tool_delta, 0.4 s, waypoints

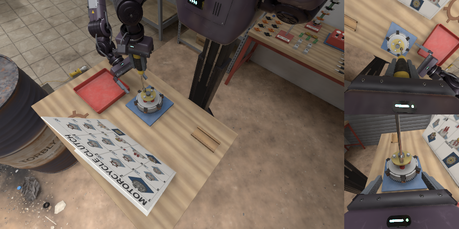R -150 603 490, 64 54 -55, -66 0 -75, 110. L -106 437 443, 0 100 1, -96 0 28, 29. Base. Camera 1539, 4 88 47, 100 -4 0

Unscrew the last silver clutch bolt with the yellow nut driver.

R500500500 L499498500499500429471 B500500500
